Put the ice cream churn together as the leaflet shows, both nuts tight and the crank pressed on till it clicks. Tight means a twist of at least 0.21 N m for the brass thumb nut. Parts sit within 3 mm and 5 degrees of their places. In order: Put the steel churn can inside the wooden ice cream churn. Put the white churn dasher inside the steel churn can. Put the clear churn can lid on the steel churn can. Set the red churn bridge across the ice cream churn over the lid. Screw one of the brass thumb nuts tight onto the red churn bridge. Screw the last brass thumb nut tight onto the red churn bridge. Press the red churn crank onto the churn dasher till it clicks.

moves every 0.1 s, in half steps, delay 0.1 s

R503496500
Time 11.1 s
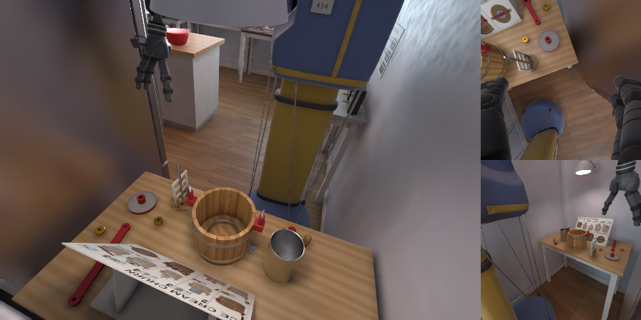C541 R430587442488595471429512569152t500408677i515590678m485590678e414436547

B498503494
B493512479
B488522462
R513492507 B485529451
B484531448
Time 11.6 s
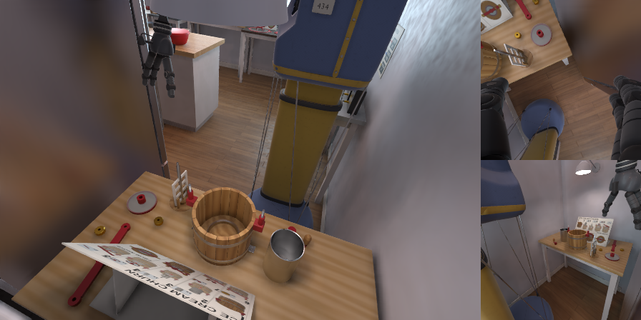C541 R434588461486595473436512576152t500408677i515590678m485590678e430436568

B485527454
B489518468
B496508484
B503502489
B508501480
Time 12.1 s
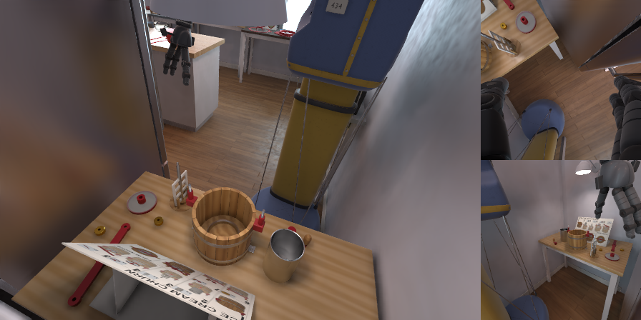C541 R440587481482595474445512582152t500408677i515590678m485590678e446437586

B513503466
B517504453
B521505443
B524506436
R501498498 B526506431
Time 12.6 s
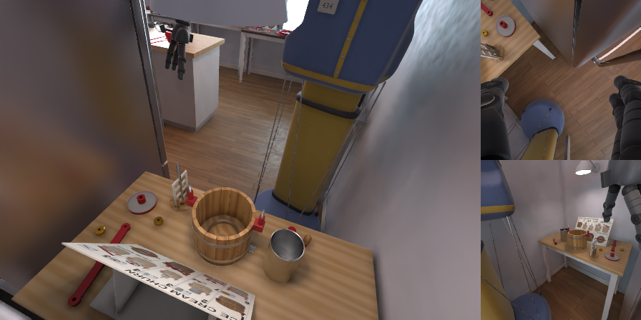C541 R437587500479595478459512590152t500408677i515590678m485590678e457436601

B527505428
B526505428
B525506432
B523505438
B519504447
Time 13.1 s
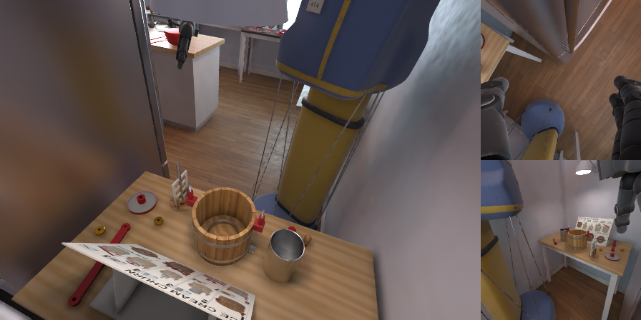C541 R437588535473595484486512598152t500408677i515590678m485590678e489436628

B515504458
B510503472
B505501486
hold
hold
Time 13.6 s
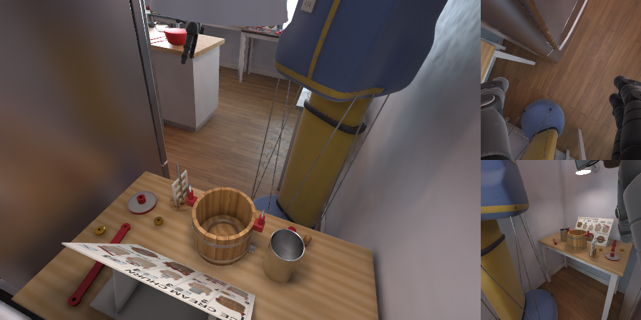C541 R440587546472595487496512599152t500408677i515590678m485590678e501436634

hold
E503498
E521487
E552468
E584447
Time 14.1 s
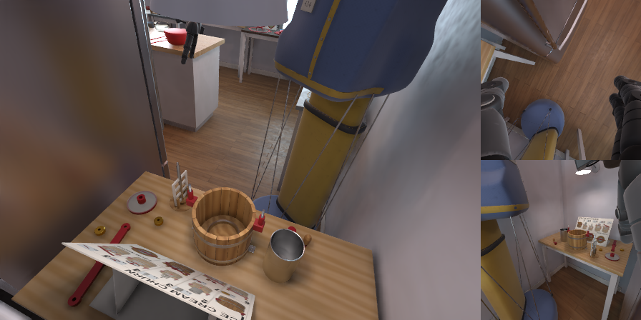C541 R440587546472595487496512599152t500408677i515590678m485590678e500437634

E607433
E612429
E598438
E567458
hold
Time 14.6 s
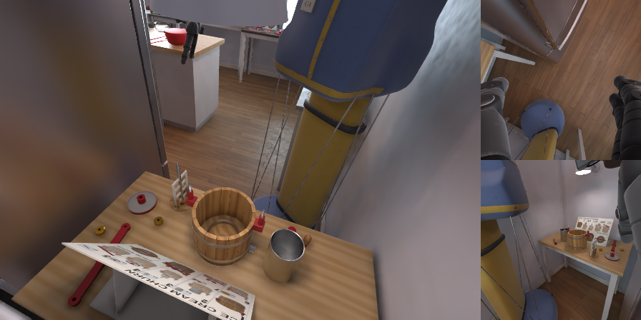C541 R440587546472595487496512599152t500408677i515590678m485590678e500437634

hold
hold
hold
hold
hold
R511516477492498494500t500501500i500499500m500499500
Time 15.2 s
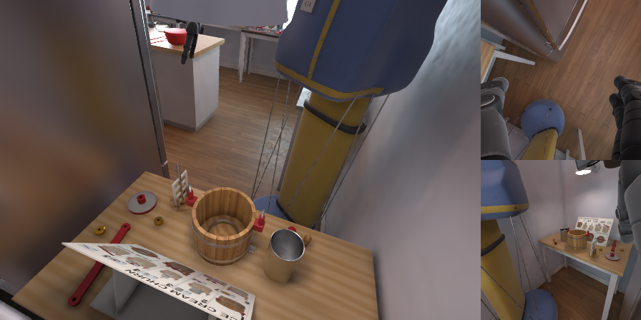C541 R440587546472595487496512599152t500408677i515590678m485590678e500437634

R520540450482494486500t500510500i500490500m500490500
R531560430479492479500t500512500i500488500m500488500
R542572415476490476500t500511499i500489499m500489499
R554578407476488476500t500508499i500490499m500490499
R565576405479486476500t500506500i500496500m500496500
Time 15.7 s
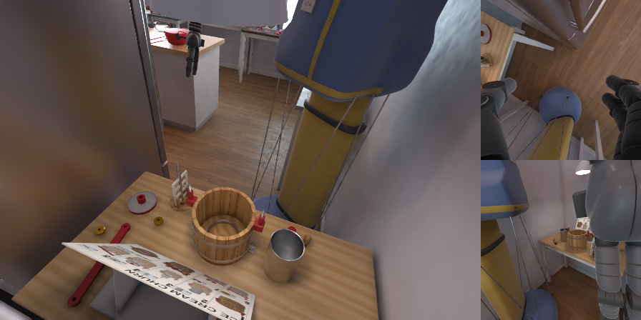C541 R449605526492594467492533594129t500423677i515575678m485575678e487459637

R572574404480484478500t500506500i500495500m500495500
R579570405483482481500t500499501i500495501m500495501
R583564407487482482500t500512502i500484501m500484501
R587560409488480484500t500502500i500499500m500499500
R589556407488480487500t500512500i500493500m500493500
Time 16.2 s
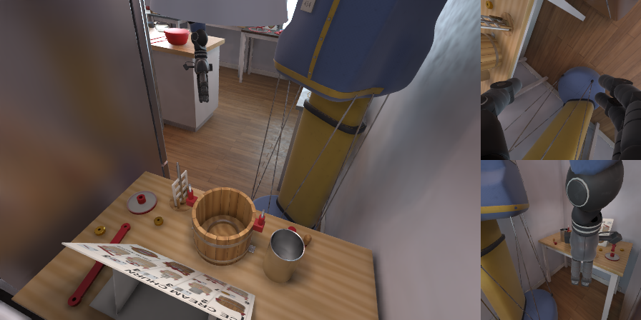C541 R471625500516587454484549586108t500433678i515563679m485563679e474499634

R590550406489480488500t500496498i500507499m500507499
R593544409491480492500t500496499
R596538409492478494500
R597530408493478495500
R596524406492478497500e485626433
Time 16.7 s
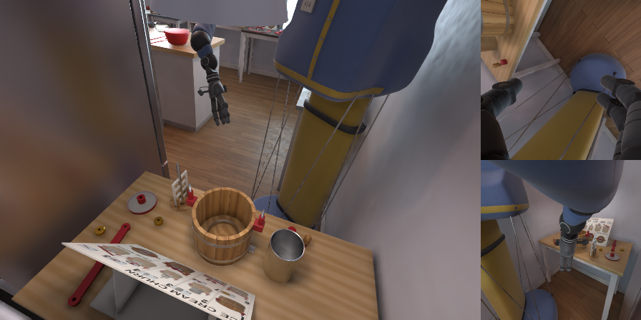C541 R497637474532581451472558577117t500430677i515569678m485569678e468541621

R593518406492478500500e486618424
R595514405491478502500e491618414
R595508405491478502500
R592502405491478502500
R586496407491478505500
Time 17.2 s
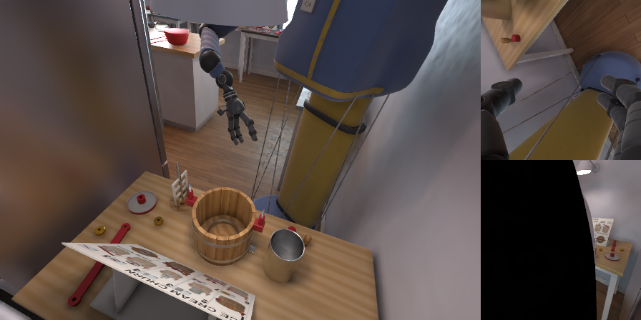C541 R522641447542577452456564564117t500429677i515570678m485570678e465575594

R585492409491478508500
R582486406491478508500
R578480404491478511500
R575476404491478511500
R571472405491478511500
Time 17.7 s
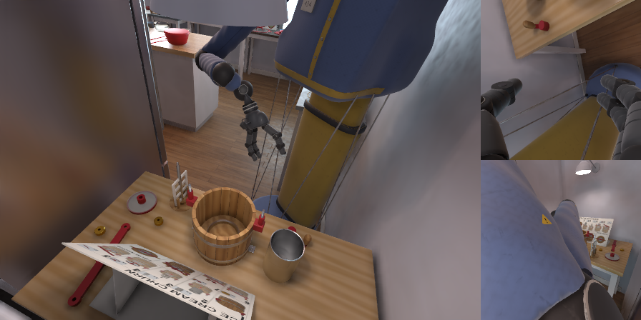C541 R544637421546576454439564547117t500429677i515570678m485570678e464598556

R568466405491476514500
R562460404491476516500
R557456404491478516500
R552452405491478516500
R547446405492476518500
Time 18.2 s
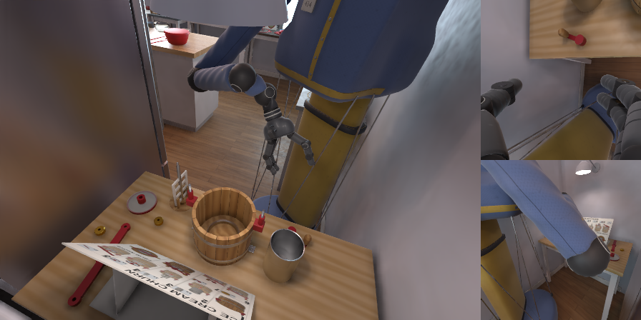C541 R558627397545578457424559528118t500429677i515570678m485570678e462603517

R542440403490476519500
R534438406490476519500
R523438412492478521500
R517436417493478519500e480404354
R510436421493478519500e472384369
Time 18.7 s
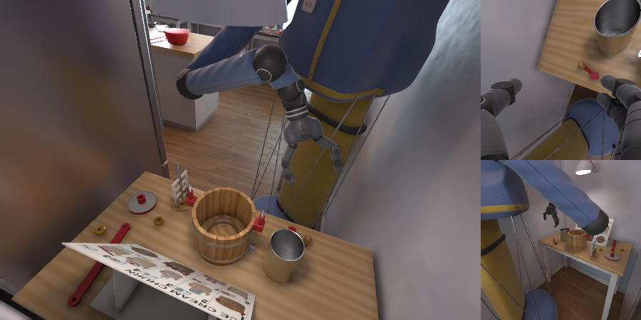C541 R567610369539583460410543502118t500429677i515570678m485570678e458584462

R501436426495480521500e473378385
R498436429495480521500e479376398
R488434430496480520500e482372411
R480430429497478521500e482366422
R471428432496478522500e488364433
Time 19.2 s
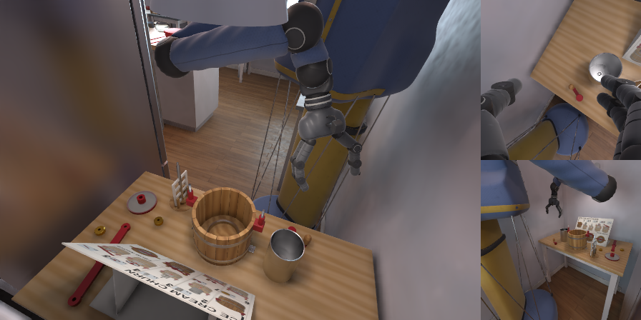C541 R564592349530588463405524482118t500429677i515570678m485570678e453549433

R460426434497478524500e486358445
R448430436499476525500e487358458
R441444446500478524500e483356475
R440466460502482520500e482366492
R453496475502488514500e486400502
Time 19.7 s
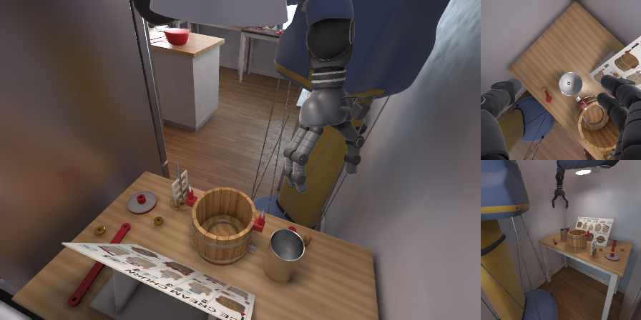C541 R549577333517593468408503462118t500429677i515570678m485570678e449509423

R471520488501494507500e490440506
R489520497e493474507
R499506501499500501500e494496505
Re497500505
hold
